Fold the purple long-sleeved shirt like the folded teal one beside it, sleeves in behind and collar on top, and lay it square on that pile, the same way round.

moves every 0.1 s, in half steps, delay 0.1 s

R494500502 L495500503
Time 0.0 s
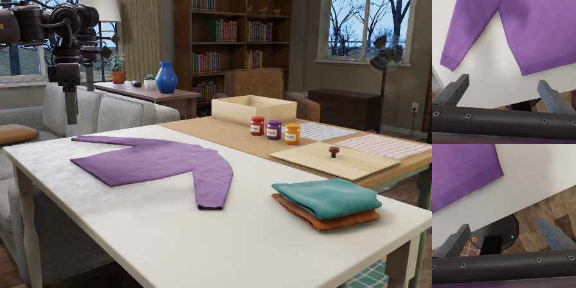C515 R415545482499600501531501405110e335494435 L399537568499600501531501405110e313494540

B502500500
B509499500
B518499500
B526498500
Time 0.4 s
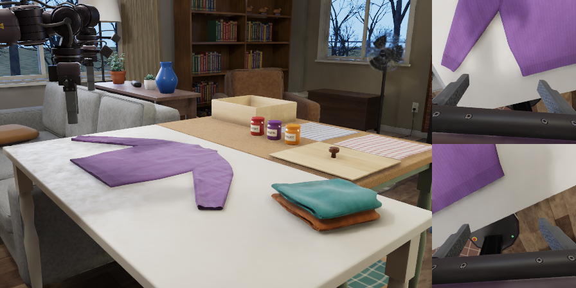C515 R416545482499600501531501405110e336494435 L400537568500600501531501405110e315494540

B533498500
R502502503 B539498500
B544497499
B546497499
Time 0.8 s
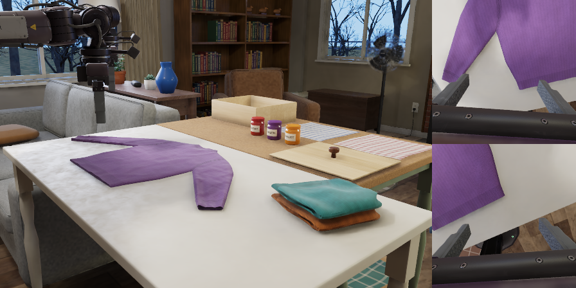C515 R433545486499600501531501405110e350494439 L417537572499600501531501405110e329494544

B547497500
L496500498 B547498500
B545498499
B542498500
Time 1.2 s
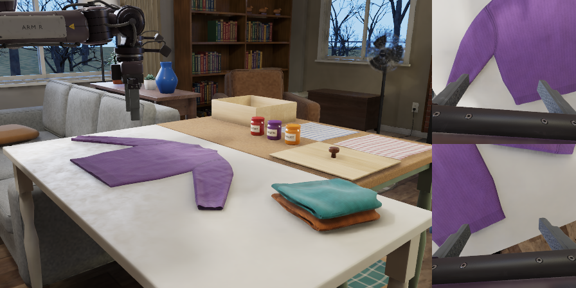C515 R451544492500600501531501405110e371494444 L435537578500600501531501405110e350494549

B538497500
B532497500
B525497500
B516499500
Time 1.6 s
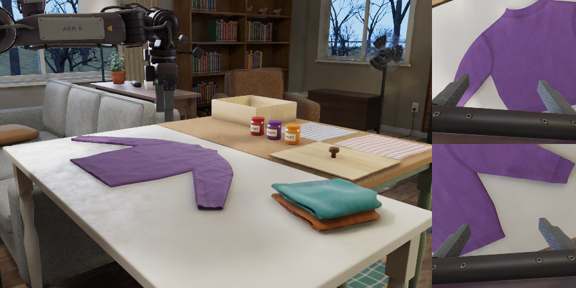C515 R470546495499600501531501405110e390495451 L455538581499600501531501405110e370494555

B507500500
hold
hold
hold
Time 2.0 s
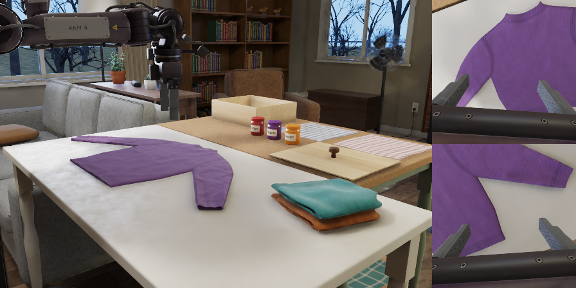C515 R470545496499600501531501405110e392495451 L454537582500600501531501405110e371494555

hold
hold
hold
hold
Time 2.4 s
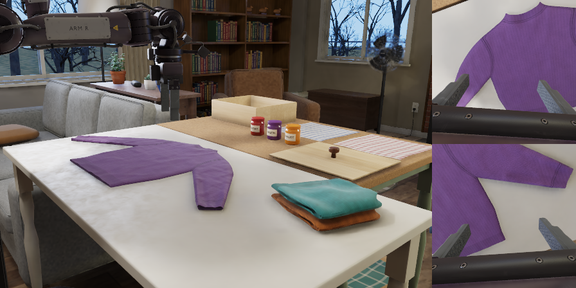C515 R471545496499600501531501405110e392495451 L455538582499600501531501405110e372494556

hold
hold
R501504494500502500460 L488504503500496500460
R506510491500502500460 L478512507500492500460
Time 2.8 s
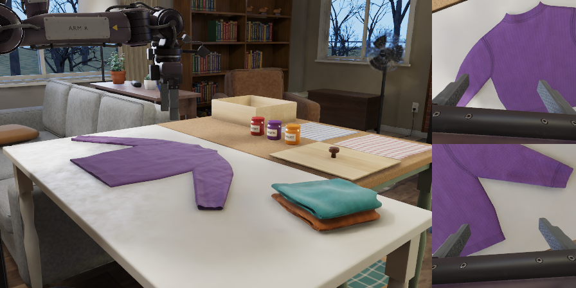C515 R471546496499600501530501405110e392495451 L454538582499600501532501405110e371494556

R508514487500502500460 L471516510500490500460
R509516485500504500500 L463520513500488500500
R511518481500506500500 L457522514500484500460
R513520480499506498460 L453526516500482500460
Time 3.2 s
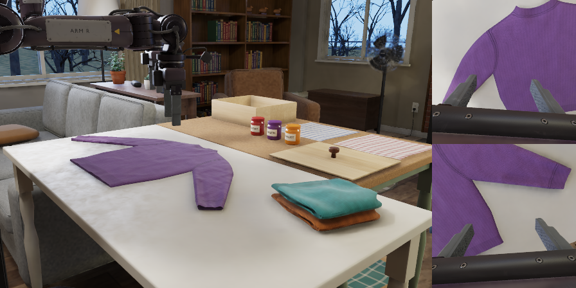C515 R473549493499600501528501404092e392495452 L448542584499600501539501408079e366494555

R516524477499506498460 L447530518500480500469
R517526475500506500470 L443532519500480500500
R518528473502506499500 L439534521500478500500
R518530473500506500500 L438534522502478499500
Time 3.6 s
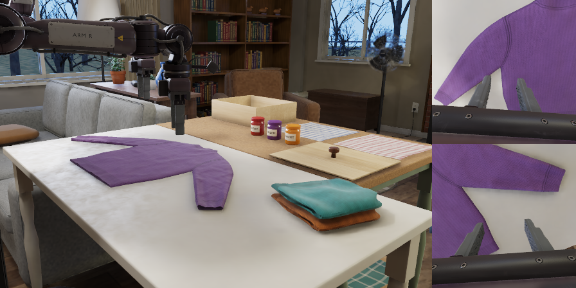C515 R477555488499600501523501403057e393495453 L436549589499600500553501415041e356494554

R520530472500506500500 L434536524502476499500
R522530471499506498500 L432538524500476500500
R521532470499508498500 L432540524499474498500
R521532467499508498500 L432540524499474498500
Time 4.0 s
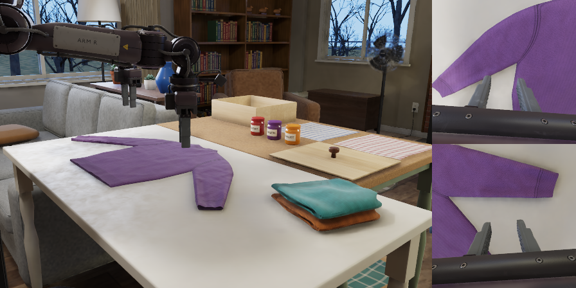C515 R482562482499600500519500402041e396495455 L422557594499600500568501426041e345493553

R521534470500508500500 L430540525500474500500
R521534470500508500500 L430540525500474500500
R522532471502508499500 L430540525500474500500
R521532470499508498500 L432538524500474500500
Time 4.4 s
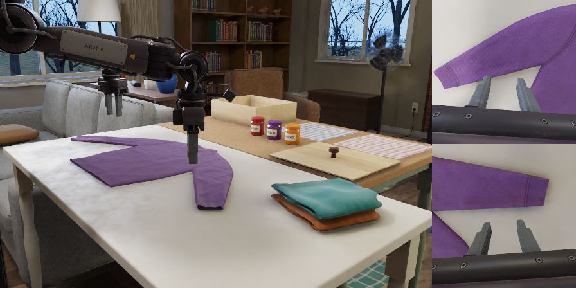C515 R487570475499600500513501401041e400494456 L407566600500600500581500442041e338490549

R521530470499506498500 L433536522500476500500
R519528471500506500500 L435536521500478500500e483494497
R518528473500506500500 L441534522502478499500e486494500
R518526476499506498500 L442534521503478501500e492496496
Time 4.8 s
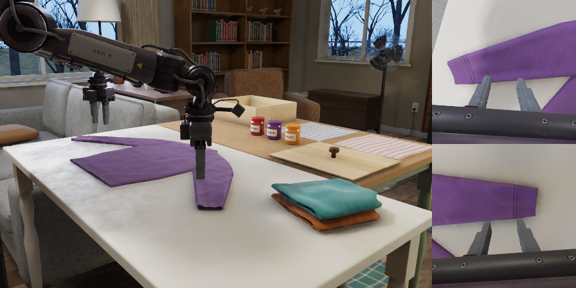C515 R492577469499600500507500400041e406494457 L392575605500600500591500458041e334488546

R516524477499506498500 L447530518500480500500e498498494
R515522478500506500500 L452526518500482500500e501500497
R513518480500506500500 L457524514500484500500
R511516483 L463522513500486500500
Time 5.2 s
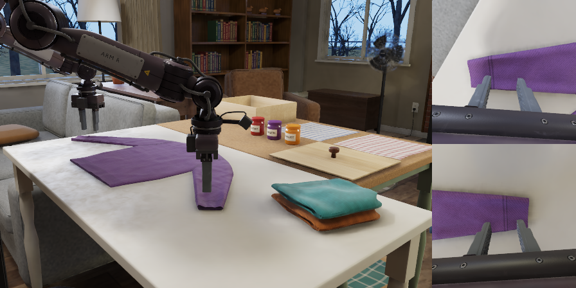C515 R496583464500600500502500400041e413492456 L380582609500600500596500473041e334488545

R508514487502502499500 L471516510500490500500
R505510489502504499500 L474512508500492500500
R503504493 L483506504
hold
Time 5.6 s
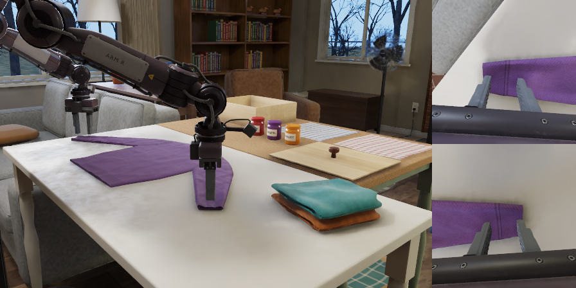C515 R498585461500600501500501400041e416492456 L375585611500600500598500479041e334488545

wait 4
R497498499
hold
R497498499
hold
hold
R499502498 L498504501
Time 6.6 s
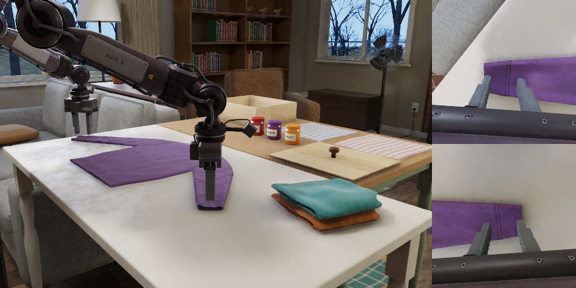C515 R497585461500600501500501400041e415492456 L375585611500600500598500479041e334488545

R499508498497500499500 L496510501500498500500
R500510500 L496512501
R500508500 L494514499
L497510499
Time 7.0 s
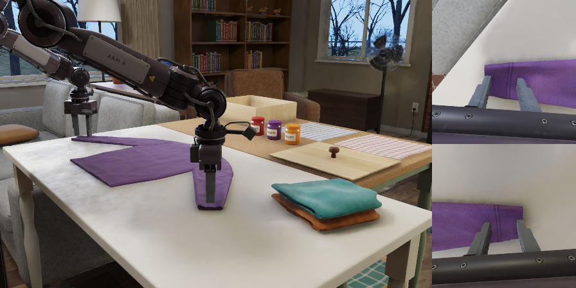C515 R498587461500600499500499400041e416491456 L375587612500600500598500480041e334488545

R496500498 L497502499
R496502498
R497504499 L499500498
R500504500 L499502498
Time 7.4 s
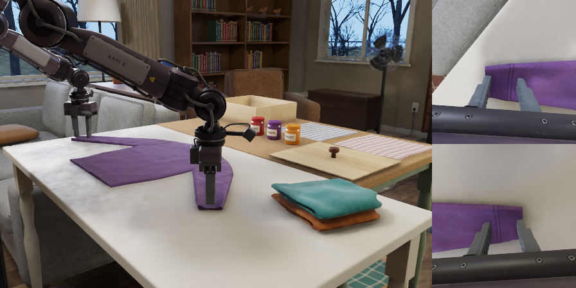C515 R497588461500600499500499400041e417491456 L374588612500600500598500480041e334488546

R500504500
hold
hold
R499498498
hold
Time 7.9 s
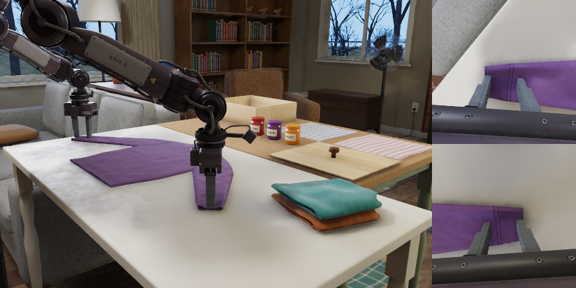C515 R498589461500600499500499400041e417491456 L374589611500600500598500480041e334488546

hold
R499500498 L499502498
R499502498
R498504501
R498504501 L498500501
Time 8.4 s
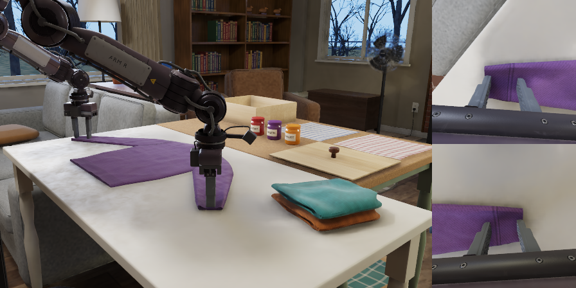C515 R498589461500600499500499400041e418491456 L374589611500600500598500480041e334488546

hold
hold
R499502498 L499502498
hold
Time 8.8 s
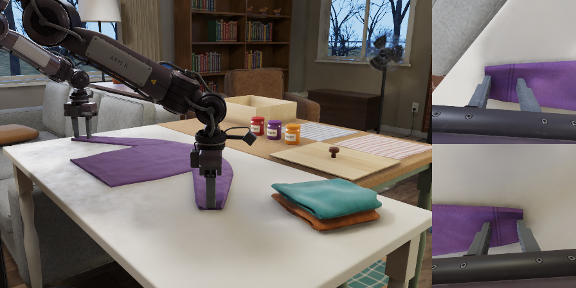C515 R498590461500600499500499400041e418491456 L374589612500600500598500480041e334488546

R497502499
L498500501
R497502499 L498502501
R497504499
L499502498
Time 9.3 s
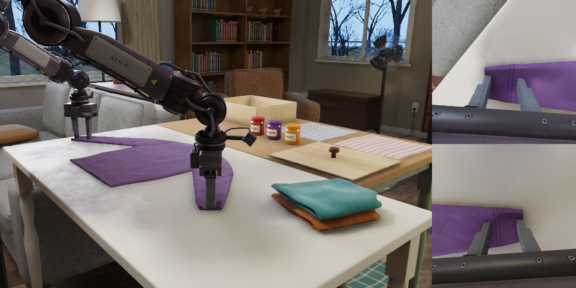C515 R498590461500600499500499400041e419491456 L374590612500600500598500480041e334489547

hold
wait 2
R497506499501498502497 L499502498500500500497
L499504498500500500496
R497506499500500500500 L502506499500500500508
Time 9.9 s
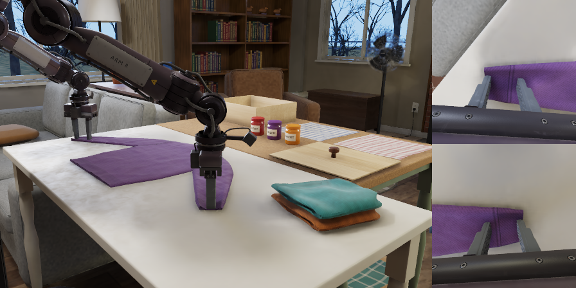C515 R498590461500600499501499400041e419491456 L374590612500600500598500480041e334489547

R498506504500500500496 L503504498
R497506507 L508504497
R497506509500500500497 L509504496500500500497
R496504512 L509504496
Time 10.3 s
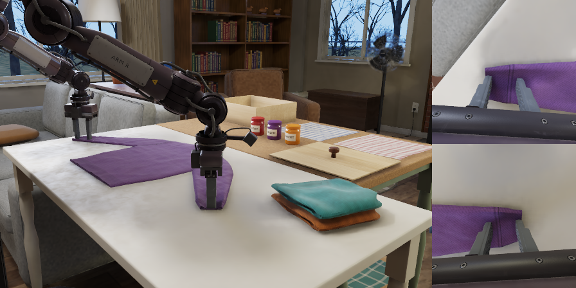C515 R498590462500600499501499400037e420490456 L375590611500600500598500480039e334489547

R496504512500500500497 L509504496
R495506511 L509504496
R495506511503500501497 L509504496501500497508
R496506512 L507504496500500500497
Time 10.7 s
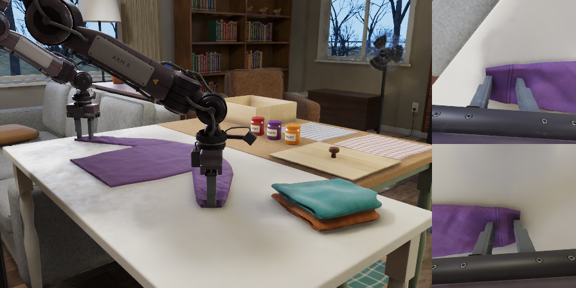C515 R498590464500600499500499400031e419490457 L377590611500600500598501480034e335489548

R496504512500500500497 L508504494500500500500
R495506511 L508504494
R494506506501498502497 L504504495499500498497
L501504497499500498497
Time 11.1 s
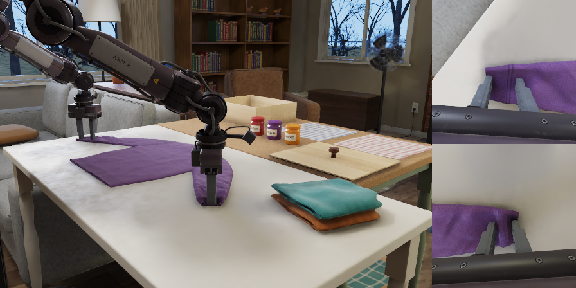C515 R498590465501600499500499400025e420490458 L378590611500600501598500480034e335489548

R496504501500500500497 L499504498500500500497
hold
R497506502501500502497
hold
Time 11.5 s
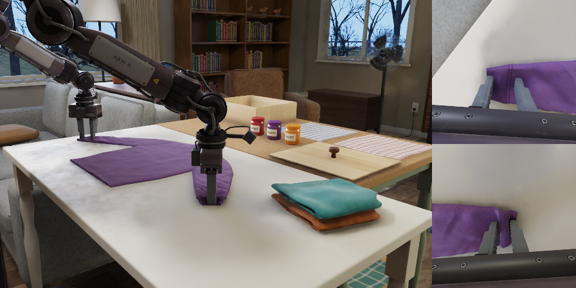C515 R498590465500600499500499400019e419490458 L379590611500600501598500480033e335489548

R496504501502500499497 L498504497500500500497
hold
R494506502500500500497 L498504497499500498497
hold
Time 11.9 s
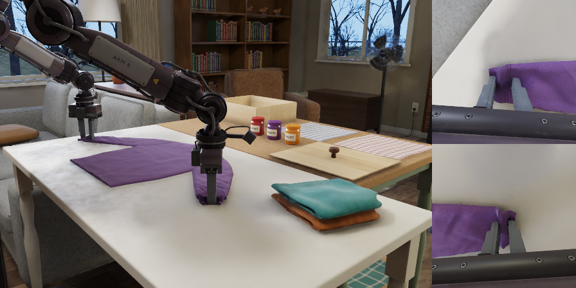C515 R498590465501600500500500400014e419490458 L379590611500600501598501480025e335489548

R496504501501498502497 L499504498500500500497
hold
R496506501500500500497 L499504498498500501497
hold
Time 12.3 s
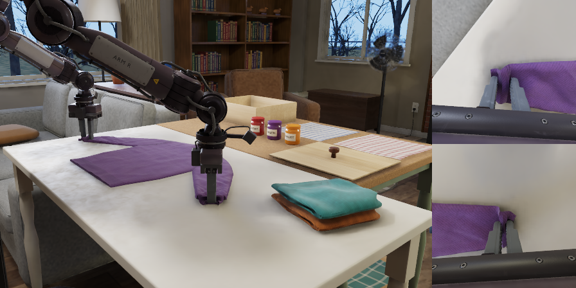C515 R498590466500600500501500400007e420490458 L379590611500600501598500480020e335489548

L498504497500500500497
hold
L499504496499502498497
R496504501501500502508
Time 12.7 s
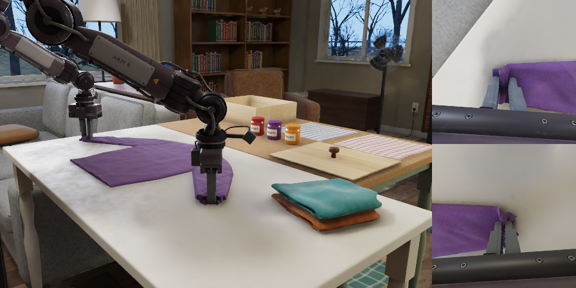C515 R498590466501600499500499400004e419490458 L379590611500600501598501480014e335489548

L499504498500500500497
hold
L499504496500500500497
hold
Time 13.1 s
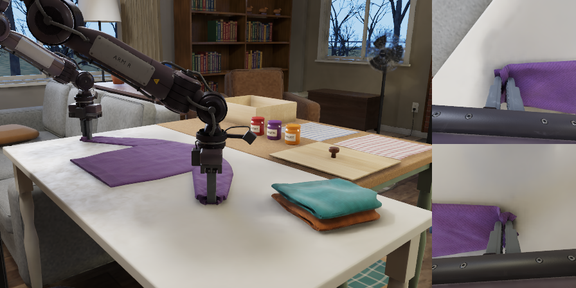C515 R498590466500600499500499400004e420490458 L379590611500600501598500480004e335489548

hold
L499494496499504498500
L499482496499510498497
L501474497499512498500
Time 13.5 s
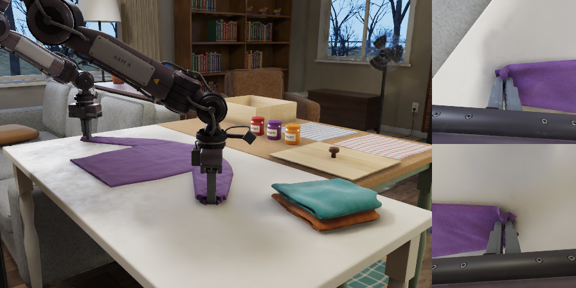C515 R498590466500600499500499400004e420490458 L379590610500600500598500479004e335489547

L504468495499510498500
L505462489500512500505
L507458486500514500500
L511456483500514500500
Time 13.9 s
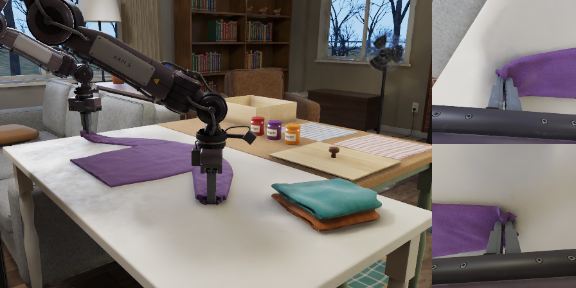C515 R498590466500600499500499400004e420490458 L380583609501600500596499470003e333488544

L514454481500514500500
L517454475498516501500
L521452470500516500500e485492495
L525450465500516500500e477490505
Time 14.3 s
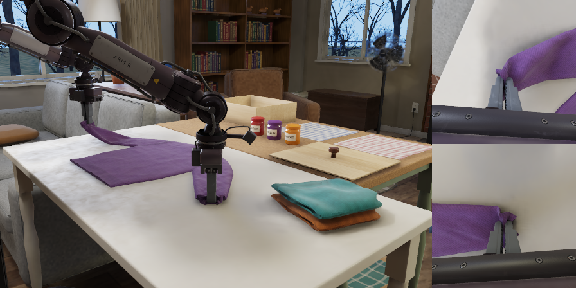C515 R498590466500600499500499400004e420490458 L383571604500600500591500458003e331486540

L527452461500518500500e486492500
L532454455499518498500e492496498
L537456447500518500500
L540460445500520500500
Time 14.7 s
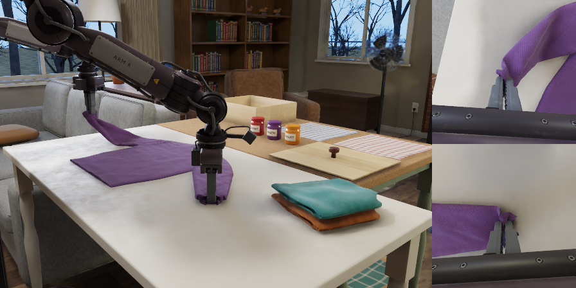C515 R498590466500600499500499400004e420490458 L390561595501600500585499447003e326484540

L542466441498520501500
L546470439498520501500
L548476435499518498500
L550484431499518498500
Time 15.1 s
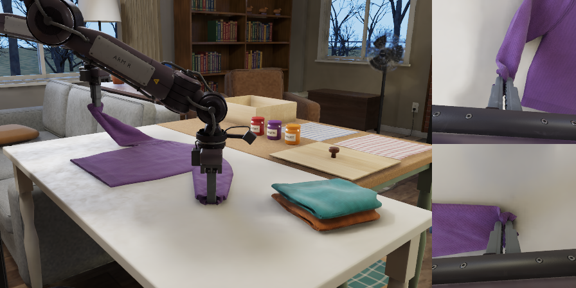C515 R498590466500600499500499400004e420490458 L399554584500600500577500436003e325483541

L550490431500520500500
L552496430500520500500
L552504430499520498500
L550512431499520498500
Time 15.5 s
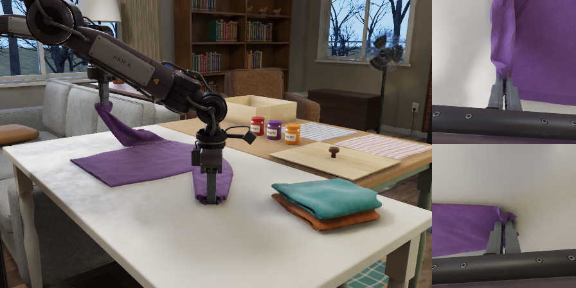C515 R498590466500600499500499400004e420490458 L412552567500600500565500424003e327487556

L549518432499520498500
L546524436499520498500
L544528440500520500500
L542534444500520500500
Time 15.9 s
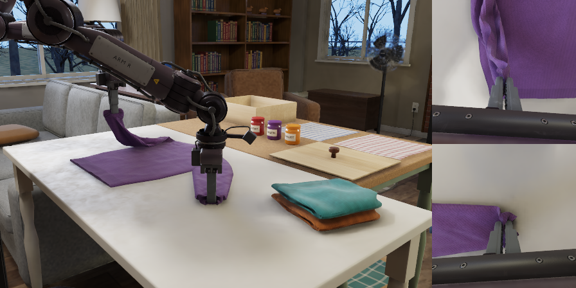C515 R498590466500600499500499400004e419490458 L423557552500600500553500415003e338491565

L538538449499518498500
L533540452497518499500
L529542457497518499500
L526544464500516500500
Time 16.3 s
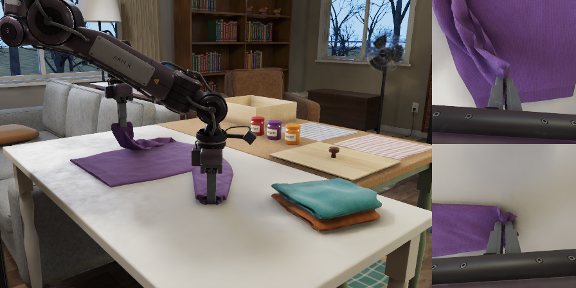C515 R498590466500600499500499400004e419490458 L430564543500600500542500409003e347493569

L522546468500516500500
L518544473499516498500
L513542477499516498500
L511540483499514498500
